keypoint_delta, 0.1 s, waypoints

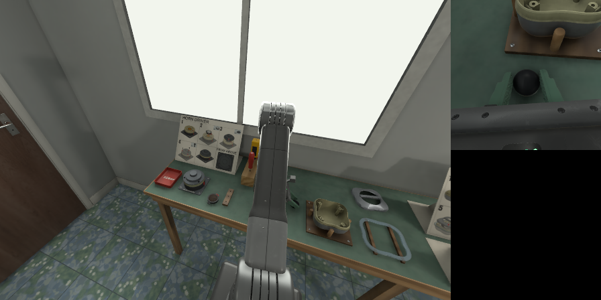R 349 732 563, 72 68 -13, -18 0 -98, 41. Base. Camera 758, 0 59 81, 100 0 0

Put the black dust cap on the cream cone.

R469446494493500515511501533 B500500500
